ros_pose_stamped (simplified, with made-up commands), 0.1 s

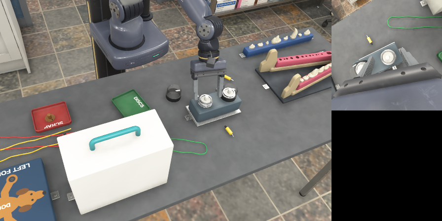R 583 47 968, 44 -15 -88, -30 -95 1, 76. Camera 1081 -496 1756, -50 38 -78, 52 85 8
pose: {position: {x: 0.5826, y: 0.0468, z: 0.9684}, orientation: {x: 0.959, y: -0.147, z: 0.237, w: 0.044}}
gripper: {position: 0.0763}

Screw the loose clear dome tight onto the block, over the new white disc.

pose: {position: {x: 0.5692, y: 0.0413, z: 0.9879}, orientation: {x: 0.964, y: -0.143, z: 0.220, w: 0.040}}
